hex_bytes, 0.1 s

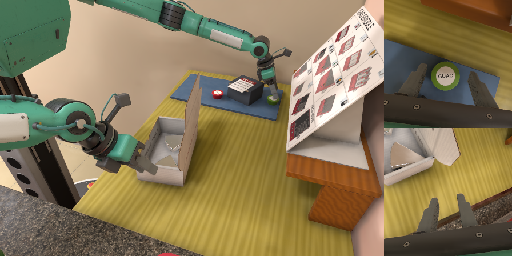R -104 429 404, 52 82 23, 80 -37 -48, 30. L 360 546 963, 44 89 -11, -22 -1 -97, 69. Base. Camera 617, 0 61 79, 100 0 0

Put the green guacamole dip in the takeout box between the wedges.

800800800800800800B9A7CD80586C800800800606800800800
